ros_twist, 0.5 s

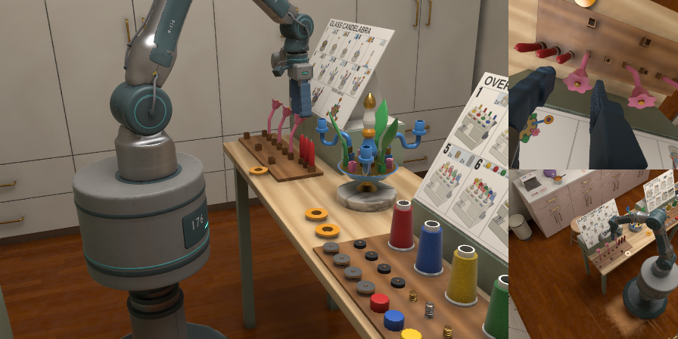R 331 396 916, 0 -1 -100, -60 80 0, 54. Base. Camera 735 -1112 1330, -32 88 -36, 94 33 -5

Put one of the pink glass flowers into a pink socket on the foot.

twist: {linear: {x: 0.003, y: -0.005, z: -0.019}, angular: {x: 0.00, y: 0.00, z: 0.00}}
gripper: {position: 0.030}
cmd_vel: {linear: {x: 0.000, y: 0.000}, angular: {z: 0.000}}
